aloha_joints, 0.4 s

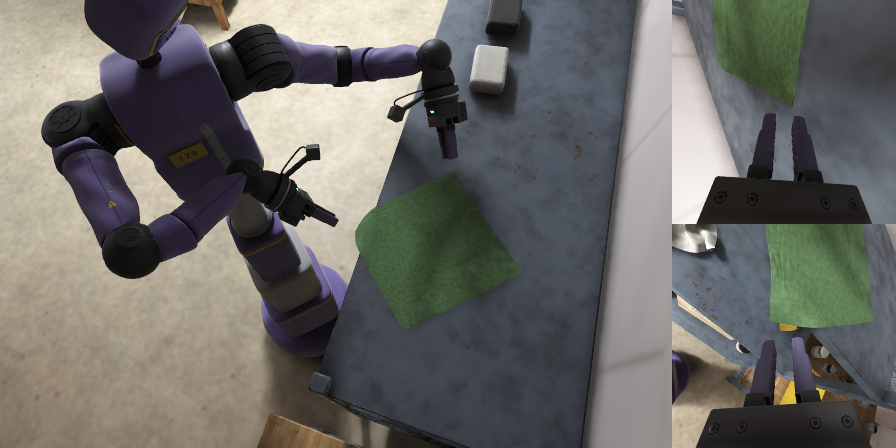R joints 89 1 -110 120 -158 66 40, 269 163 1422, 53 60 -60, 76 -2 65, 15. L joints -23 40 61 106 82 -82 58, 258 429 1433, 75 -19 -63, -64 1 -77, 15. Torso joints 831. Camera 644 88 2189, -42 10 -90, 43 90 -11
[-0.410, 0.690, 1.069, 1.848, 1.429, -1.432, 1.012, 0.22, 1.551, 0.010, -1.924, 2.098, -2.757, 1.160, 0.695, 0.22, 0.831]

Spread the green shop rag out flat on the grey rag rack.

[-0.400, 0.772, 1.025, 1.872, 1.424, -1.478, 1.140, 0.47, 1.593, 0.053, -1.955, 2.106, -2.752, 1.071, 0.641, 0.29, 0.832]
